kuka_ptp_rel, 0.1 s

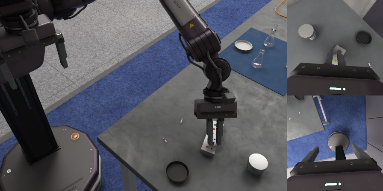R joints 148 3 -102 89 -84 58 173, 373 51 294, 0 0 -100, 0 -100 0, 110. L joints -52 126 22 79 -19 29 97, 640 406 37, 48 -31 -82, -54 -84 0, 14. Torso joints 640. Camera 896 -31 715, -56 40 -72, 58 81 0

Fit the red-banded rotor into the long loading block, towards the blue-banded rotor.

L: GRIP(0.0)
